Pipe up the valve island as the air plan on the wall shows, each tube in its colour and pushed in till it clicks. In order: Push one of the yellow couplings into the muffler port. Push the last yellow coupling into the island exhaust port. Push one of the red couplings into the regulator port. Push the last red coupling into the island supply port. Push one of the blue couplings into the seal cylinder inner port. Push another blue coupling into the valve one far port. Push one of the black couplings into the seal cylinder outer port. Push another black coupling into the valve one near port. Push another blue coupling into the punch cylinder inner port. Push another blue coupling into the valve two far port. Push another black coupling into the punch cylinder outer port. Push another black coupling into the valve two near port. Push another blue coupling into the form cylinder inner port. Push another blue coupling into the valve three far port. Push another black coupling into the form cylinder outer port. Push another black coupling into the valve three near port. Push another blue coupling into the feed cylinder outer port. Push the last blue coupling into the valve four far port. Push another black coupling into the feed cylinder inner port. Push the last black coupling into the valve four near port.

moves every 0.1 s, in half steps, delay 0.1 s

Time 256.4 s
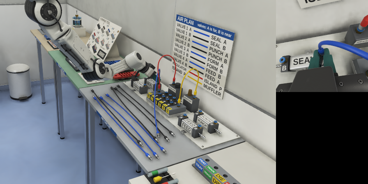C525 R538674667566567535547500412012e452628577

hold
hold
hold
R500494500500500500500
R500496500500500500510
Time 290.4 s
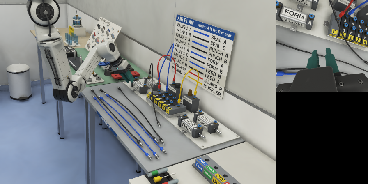C525 R499662624553584514575462447020e425645552

R555520391453478519500
R558522399453480521500
R562522408455482521500
R561524416457482523500
R559524419456482525500e568478500
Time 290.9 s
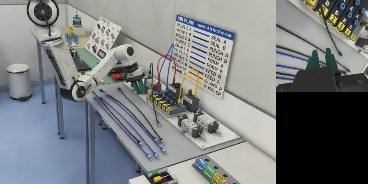C525 R514669598536592485590462479020e437642552

R558526427456482525500e570474498
R556526433458482526500
R550524441458482528500
R543524447460482528500
R535522458465484524500
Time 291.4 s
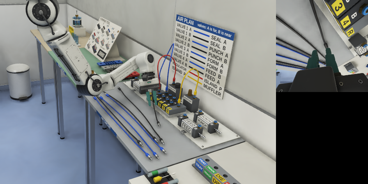C525 R528676581518587454598483506020e455634553

R524518469471486520500
R513512481479490517500
R507508488487492511500
R502504494494496506500
R500502498498498502500
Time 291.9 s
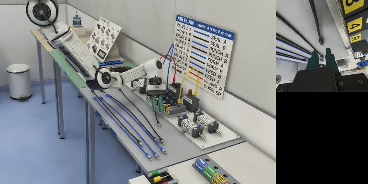C525 R532679575511580440599499517020e461630556

hold
hold
R500504492
R503510482
R506518474498502502500
